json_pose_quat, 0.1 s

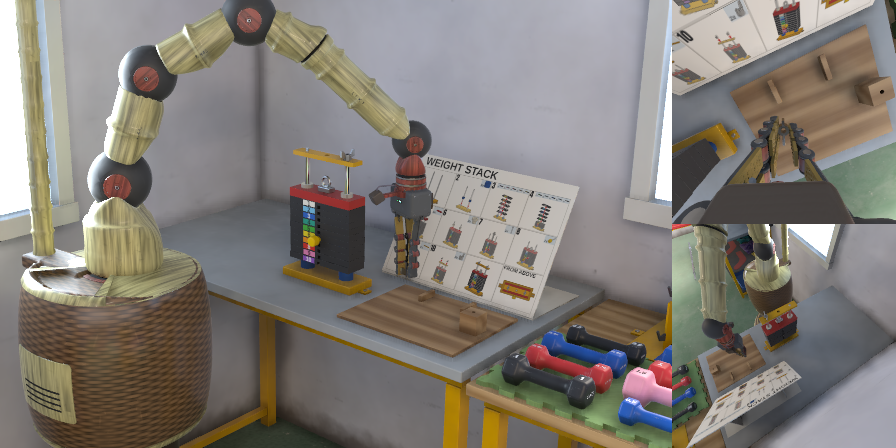R 447 -436 817, 1 -1 -100, -43 -90 1, 15. Base. Camera -1257 -1561 1562, 75 58 -30, 62 -79 1
{"arm": {"position": [0.447, -0.436, 0.817], "rotation": [0.004, 0.975, -0.223, 0.004], "gripper": 0.015}, "base": [0.000, 0.000, 0.000]}

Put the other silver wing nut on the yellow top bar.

{"arm": {"position": [0.476, -0.411, 0.863], "rotation": [0.003, 0.975, -0.223, 0.002], "gripper": 0.000}}
